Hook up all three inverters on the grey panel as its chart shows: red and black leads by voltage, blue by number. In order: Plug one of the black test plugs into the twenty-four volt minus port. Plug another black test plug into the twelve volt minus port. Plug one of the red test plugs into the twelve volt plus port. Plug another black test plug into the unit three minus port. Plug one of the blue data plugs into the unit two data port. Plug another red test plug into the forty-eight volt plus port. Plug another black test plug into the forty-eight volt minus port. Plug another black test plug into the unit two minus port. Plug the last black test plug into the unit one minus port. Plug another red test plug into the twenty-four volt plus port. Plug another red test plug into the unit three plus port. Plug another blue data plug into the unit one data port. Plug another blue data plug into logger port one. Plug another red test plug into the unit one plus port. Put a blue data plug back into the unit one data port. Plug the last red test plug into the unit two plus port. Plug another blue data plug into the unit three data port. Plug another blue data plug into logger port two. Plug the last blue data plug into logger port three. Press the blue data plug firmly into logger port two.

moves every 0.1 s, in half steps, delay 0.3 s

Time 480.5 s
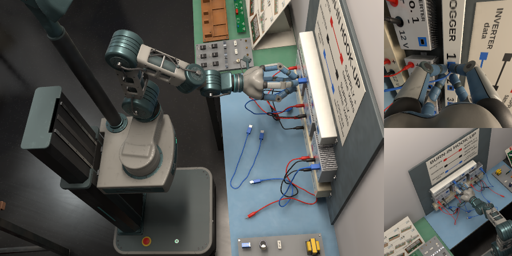C560 R537764433598517503514431430012t500485658i516500658m500516658r483500658e414713439

R510498501t500506499i499500499m500499499r507500499
R517500499t500508499m500500499r508500499
R520500499t500503499r509500498
R520500499r510500498
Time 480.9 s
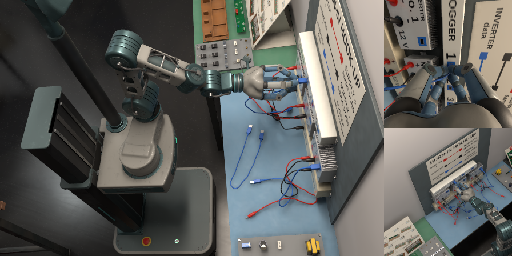C560 R537764433598517503514431430002t500490659i513500659m500511658r487500659e414713439

R520502499t500513493i487500494m500487494r518500490e513508495
R520502499t500525484i471500481m500471481r535500475
Rt500535475i459500466m500459466r547500457
Rt500535473i457500463m500457463r545500457
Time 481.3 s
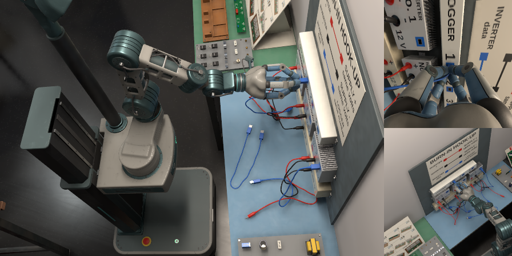C560 R539763433598517503514431429002t500490660i512500657m500512657r489500661e415713439

R518504501
hold
hold
hold
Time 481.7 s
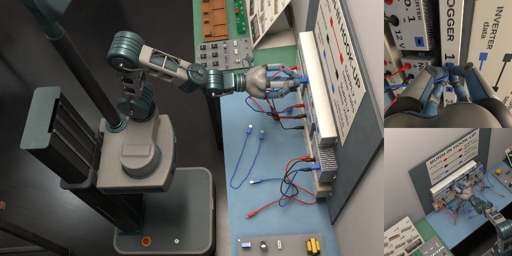C560 R539763433599517503514430430000t500493658i512500657m500511657r493500659e415714439

hold
hold
hold
R511504499
